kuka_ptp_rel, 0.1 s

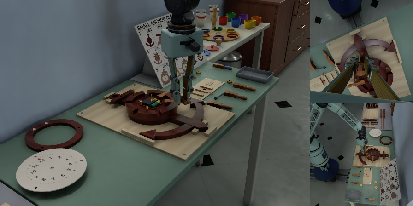R joints 3 35 106 -2 39 29, 770 -49 104, -1 -2 -100, 51 86 -2, 23. Torso joints 38. Base. Camera 175 898 657, 53 -71 -46, -80 -60 -1

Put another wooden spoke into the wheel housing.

PTP_REL {A1 -1.66, A2 0.53, A3 -1.08, A4 -0.16, A5 0.58, A6 3.84}
GRIP(0.0)
